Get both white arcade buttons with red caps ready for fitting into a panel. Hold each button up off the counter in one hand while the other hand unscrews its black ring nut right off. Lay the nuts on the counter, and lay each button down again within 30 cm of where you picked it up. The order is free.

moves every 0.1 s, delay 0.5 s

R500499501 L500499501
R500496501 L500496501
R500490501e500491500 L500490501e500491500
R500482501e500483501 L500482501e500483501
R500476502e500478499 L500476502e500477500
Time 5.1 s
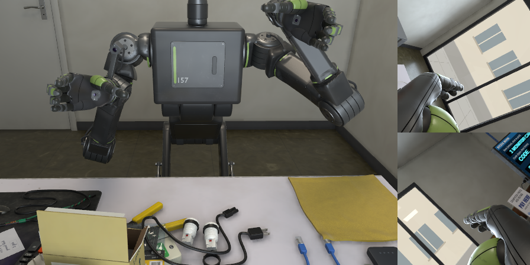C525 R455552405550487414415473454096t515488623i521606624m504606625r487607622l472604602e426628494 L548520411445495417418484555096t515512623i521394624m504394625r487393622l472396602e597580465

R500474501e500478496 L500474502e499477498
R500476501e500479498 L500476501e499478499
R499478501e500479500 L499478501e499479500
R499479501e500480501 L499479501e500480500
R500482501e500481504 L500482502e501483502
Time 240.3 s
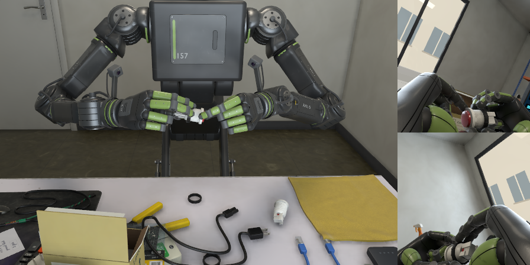C525 R498566415597522504517440422027t515523624i523565625m507568625r490541561l478540556e400590488 L507570415406523474486543589015t514475624i515434625m507455563r490457556l478458551e601597497

R499499500466492499500 L501499497534508500500
R500500500461491499500 L502500497539509501500
R500500501459491499500t500506499i500497499r500501499l500501499 L502501497542509500500
R499499501458490499500 L501501498542510500500
R498498501458490499500r500501498l501501499 L500500499542510501500
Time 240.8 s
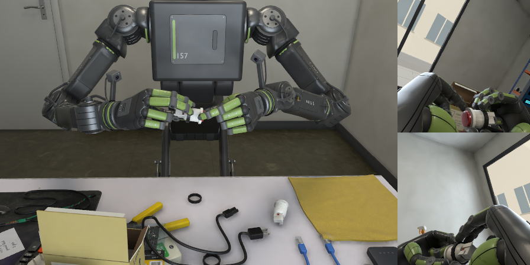C525 R498566416597522504520424438028t515523624i523565625m507567625r490541561l478540556e409597488 L507569415405526484490522597015t515475624i515434625m507455563r490457556l478458551e605590492

R498498500458490499500l501500499 L500501499542510501500
R499498500458490499500 L500501499541511500500
R499498500459490499500 L500501499540510500500
R498498501463491500500 L499501500537509500500
R498498501470493500500 L499501501530507500500
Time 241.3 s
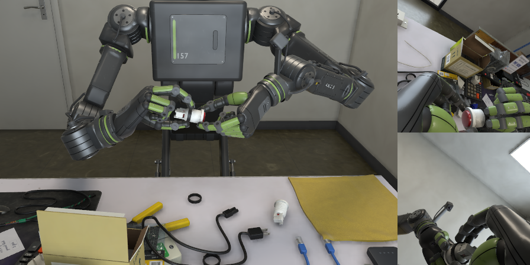C525 R497567415597522503522403512027t515523624i524564625m507568625r490542560l478541555e426597477 L507570414404520520507448585015t516475624i515434625m507455563r490457556l478458551e606572477

R499498501483496500500 L500500502516504500500
hold
hold
hold
Rt500504500i500498500 L500500501499500500500
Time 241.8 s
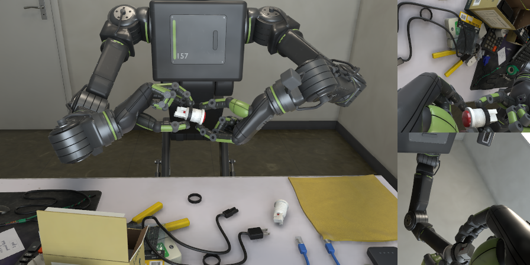C525 R497567415598522504512435575027t515523624i524564625m507568625r490542559l479541554e433584463 L507570414410494542519406528015t516475624i515434625m507455563r490457556l478458551e593567466

R500499501503501500500t500501500i500499500m500499500 L500499501497499500500
R500499501510503500500t500499500i500501500m500501500 L500499501490498500500
R500498502518505501500t500497500i500504500m500504500e499514510 L501498501481496499500
R500499502533508501500t500495500i500507500m500506500 L501497502466492499500
R501499502548511501500t500494500i500509500m500506500r500500502l500499502 L501495503452489499500
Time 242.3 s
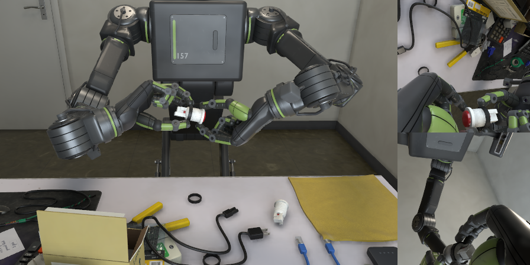C525 R497567415597522504511438578027t515523624i524565625m507567625r490542559l479541554e433583462 L507570415410492543520405524015t516475624i515434625m507455563r490457556l478458551e593567465

R501499502554512501500t500497500l500498503 L501495504447488499500
R500498502553512501500t500501500 L500495505447488500500
R500499501550512501500t500502500r500500502l501499502 L499495505450488500500
R500499501546512501500 L498496506453490500500e499539529
R500500501544511501500r500500502l500500502 L498497506456490500500e486551532
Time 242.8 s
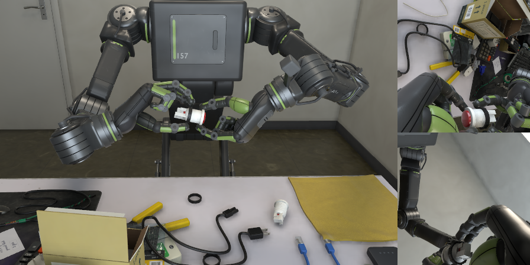C525 R497567415597523503520409537040t515518625i524572626m507573625r490542560l479540554e429593471 L508570414406514531512429569015t516475624i515434625m507455563r490457556l478458551e602570473

R500499501543510501500r500500502 L499498505458490501500e477552534
R500498501534508500500 L500499504466492500500e477541529
R500499501516505500500r500499502l500501501 L500501502483495500500e486522515
R500500501504502500500
hold
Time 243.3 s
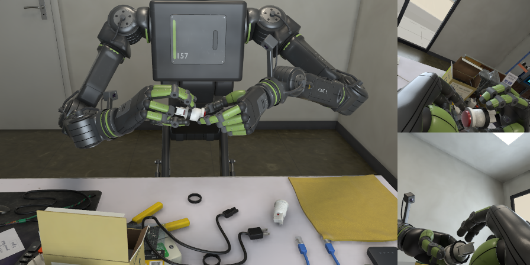C525 R498566415597523504521419446041t515518624i524575625m507575625r490542563l479538558e411598487 L507569415404527489493513599015t516475624i515434625m507455563r490457556l478458551e606586489

L500500500500500501500
L500499501
hold
hold
Rt500505500i500495500m500496500
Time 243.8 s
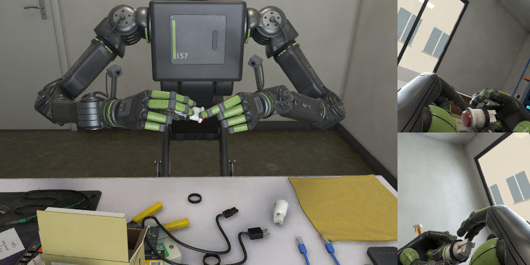C525 R498566415598522503516440422041t515518625i524575625m507575625r490541565l478539560e400590488 L507569415406522474486543589015t516475624i515434625m507455563r490457556l478458551e601597497

R501499501
Rt500505500i500494500m500496500
Rt500505500i500494500m500496500
Ri500494500m500496500
Rt500499500i500499500m500496501
Rm500495500
